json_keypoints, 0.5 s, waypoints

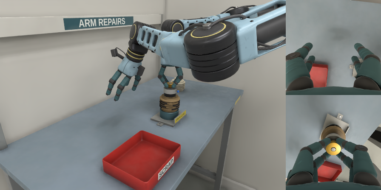R 505 88 161, -1 0 -100, -92 -40 1, 11, tips 19 -14 130, 19 14 130, -19 14 130, -19 -14 130. L 603 283 174, 41 4 -91, 9 -100 0, 97, tips 19 57 131, 19 -57 131, -19 -57 131, -19 57 131. Base. Camera 129 825 438, 53 -76 -37, -82 -57 -1
{"right": {"points": [506.0, 88.7, 281.1, 519.7, 94.7, 161.0, 490.8, 82.2, 161.2], "thumb": [19.2, -13.6, 129.7], "index": [18.6, 14.1, 130.3], "middle": [-18.6, 14.1, 130.3], "ring": [-18.6, -13.8, 130.4]}, "left": {"points": [554.4, 278.4, 283.8, 608.3, 224.4, 174.2, 597.8, 341.3, 174.2], "thumb": [18.6, 57.0, 131.2], "index": [18.6, -56.7, 131.2], "middle": [-18.6, -56.7, 131.2], "ring": [-18.6, 56.6, 131.2]}, "base": [0.0, 0.0, 0.000]}

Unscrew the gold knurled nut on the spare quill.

{"right": {"points": [506.5, 89.4, 281.4, 518.9, 99.2, 161.2, 492.3, 78.8, 161.5], "thumb": [19.1, -15.6, 129.8], "index": [18.6, 16.6, 130.5], "middle": [-18.6, 16.5, 130.5], "ring": [-18.6, -15.8, 130.5]}, "left": {"points": [554.5, 278.6, 283.6, 608.4, 224.2, 174.0, 597.8, 341.7, 174.1], "thumb": [18.6, 56.7, 131.3], "index": [18.6, -57.1, 131.1], "middle": [-18.6, -57.1, 131.1], "ring": [-18.6, 57.0, 131.2]}, "base": [0.1, 0.1, 0.000]}
